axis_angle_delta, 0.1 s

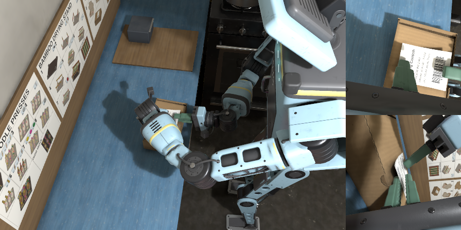R 408 -18 883, 97 -8 -21, 21 -1 98, 10. L 493 -16 883, -4 -50 -87, -100 7 0, 0. Base. Camera 300 745 2048, 9 -55 -83, -99 -14 -1

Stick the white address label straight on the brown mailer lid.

right position: -1.5 0.1 0.4; rotation: 0.34 0.17 0.92 0.2
left position: -0.1 0.0 -0.5; rotation: 0.86 0.44 -0.26 0.4; gripper: 0.0
base: 0.0 0.0 0.0
